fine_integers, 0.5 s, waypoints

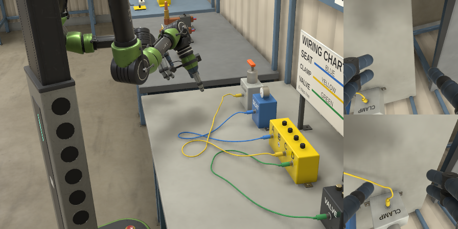R 466 -9 139, 43 23 -87, 18 93 33, 72, tips 0 -46 145, 12 43 145, -12 43 145. L 438 182 132, 47 -5 -88, 53 82 24, 75, tips 0 47 146, 12 -46 147, -12 -45 147. Base. Camera -384 -1501 849, 39 80 -45, 89 -46 -5
46588,-948,13886,3460,26777,4131,7185,0,-4614,14457,1152,4275,14515,-1152,4285,14536,43804,18233,13248,8174,25245,1362,7531,0,4690,14561,1152,-4560,14659,-1151,-4541,14668,0,0,0

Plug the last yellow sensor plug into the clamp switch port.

46298,-820,14067,3453,26766,4117,7491,0,-4670,14572,1152,4589,14593,-1152,4543,14718,43796,18251,13244,8175,25238,1369,7527,0,4710,14575,1151,-4550,14667,-1151,-4529,14609,-6,2,1
